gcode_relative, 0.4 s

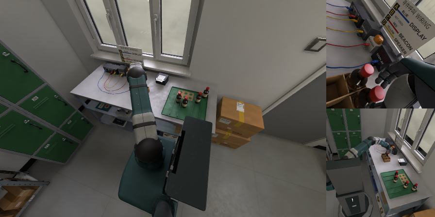R 460 -632 873, 0 0 -100, 52 -86 0, 42, tips 15 18 124, 24 75 125, 6 76 125. Base. Head -72 54. Camera -37 104 1606, 18 -55 -81, -95 -32 0

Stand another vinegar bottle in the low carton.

G91 G1 X0.1 Y-0.2 Z18.1 A0.0 B0.0 C0.0 S42.3
M100 (thumb) 0.0 1.3 0.8
